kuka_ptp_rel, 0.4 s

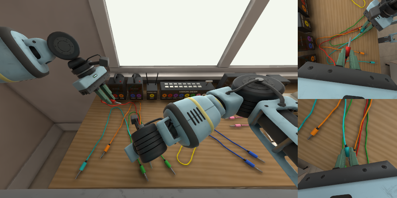R joints 113 11 -103 125 60 -77 82, 345 45 57, 28 22 -94, 62 -78 0, 13. L joints 130 47 -97 103 121 -77 -56, 473 158 211, -14 -40 -91, -94 33 0, 13. Torso joints 415. Base. Head 0 46. Camera 190 0 503, 70 0 -72, 0 -100 0

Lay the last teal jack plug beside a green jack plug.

R: PTP_REL {A1 -5.03, A2 -15.37, A3 -1.49, A4 -9.35, A5 -2.22, A6 -8.13, A7 19.90}
R: GRIP(0.1)
L: PTP_REL {A1 0.15, A2 3.77, A3 -4.44, A4 4.00, A5 -8.66, A6 10.43, A7 21.02}
L: GRIP(0.1)
